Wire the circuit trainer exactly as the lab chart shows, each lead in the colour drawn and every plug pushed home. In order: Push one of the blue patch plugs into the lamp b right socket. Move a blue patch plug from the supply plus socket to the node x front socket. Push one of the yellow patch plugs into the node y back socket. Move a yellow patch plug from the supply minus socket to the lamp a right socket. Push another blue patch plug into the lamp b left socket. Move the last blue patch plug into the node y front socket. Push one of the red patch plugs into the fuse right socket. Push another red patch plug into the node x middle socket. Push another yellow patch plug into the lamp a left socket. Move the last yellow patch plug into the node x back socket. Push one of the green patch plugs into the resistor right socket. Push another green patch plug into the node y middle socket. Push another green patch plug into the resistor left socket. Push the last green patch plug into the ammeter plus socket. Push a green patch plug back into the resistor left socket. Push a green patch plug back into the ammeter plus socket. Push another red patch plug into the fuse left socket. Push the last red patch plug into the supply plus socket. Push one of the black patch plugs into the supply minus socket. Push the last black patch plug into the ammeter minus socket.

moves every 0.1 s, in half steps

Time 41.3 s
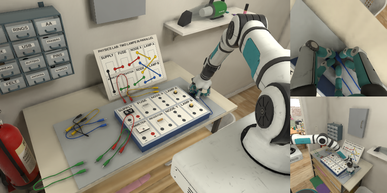C539 R580702507489596527536529412036t500474633i516495641m515521633r484521633l483494641e582569418

Ri497501499l502501500
R501500498
Ri498501499
R499500498i498501499
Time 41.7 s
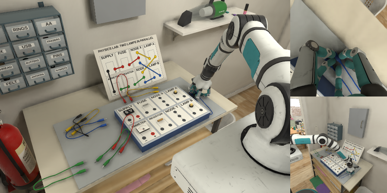C539 R581702507489596527536529411036t500474633i513496640m515521633r484521633l485495641e583570418

R499500496i498501499
R499500496i498501499l500501500
Ri498500499
R499500498i498500499l500501500
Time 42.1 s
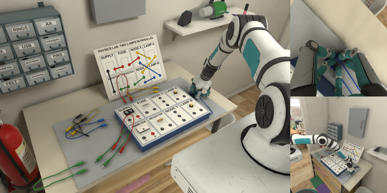C539 R581702507488596527536529411036t500474633i511496639m515521633r484521633l486495640e582570418

Ri498500499
R499500498
Ri498501499
hold
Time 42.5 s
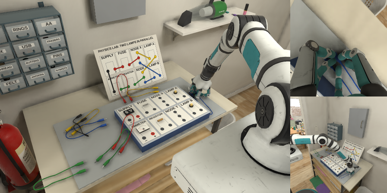C539 R581702507488596527536529411036t500474633i510497638m515521633r484521633l486495640e582570418

hold
Ri499500500
R499502496
R499504496
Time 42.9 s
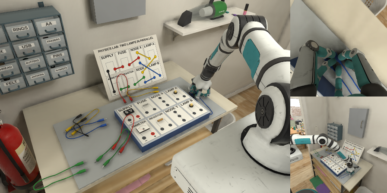C539 R581703507488596527536530412036t500474633i510497639m515521633r484521633l486495640e582570418

R499506496
hold
R499506496l498500501
hold
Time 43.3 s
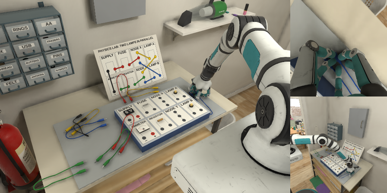C539 R581703507488595527536530412036t500474633i510497639m515521633r484521633l487495639e583571418

hold
hold
Ri492502499l507503500
Ri489503494l509504497
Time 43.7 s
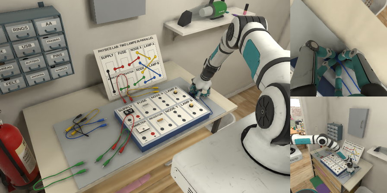C539 R581703507488595527536530412036t500474633i510497640m515521633r484522633l487496640e583571418

hold
hold
Rl509502496
hold
hold
